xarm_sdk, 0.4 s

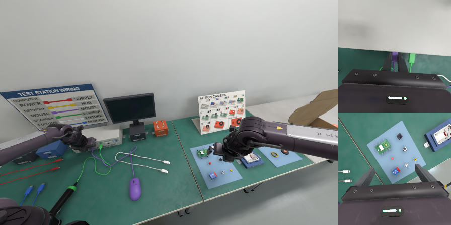R 497 -168 178, 34 0 -94, 0 -100 0, 110. L 452 616 50, 30 15 -94, 46 -89 1, 15. Base. Camera 140 22 708, 76 17 -63, 22 -98 0
right.set_servo_cartesian([497.4, -167.9, 178.3, 179.8, -20.1, 0.1])
right.set_gripper_position(850)
left.set_servo_cartesian([451.6, 615.6, 49.8, 179.6, -19.7, 27.2])
left.set_gripper_position(115)
base.move(0.0, 0.0, 0.0)

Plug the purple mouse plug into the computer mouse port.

right.set_servo_cartesian([497.0, -168.1, 178.4, 179.8, -20.1, 0.1])
left.set_servo_cartesian([450.2, 615.0, 50.4, 179.6, -19.6, 27.2])
left.set_gripper_position(246)
base.move(-0.1, 0.0, 0.0)
